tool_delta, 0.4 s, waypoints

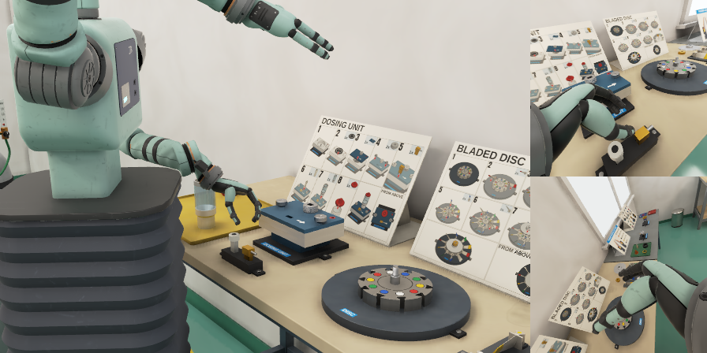R 70 64 1067, 61 43 67, 58 33 -74, 81, tips 13 -10 103, 18 89 104, 3 90 105. L -54 497 1386, 26 81 -53, -91 1 -42, 33, tips 13 -17 105, 20 -62 105, 5 -62 105. Base. Camera 610, -1 27 96, 100 2 0

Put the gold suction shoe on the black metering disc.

R499501498500500500500 L492517524512506483501t500500500i501500500 B500500500
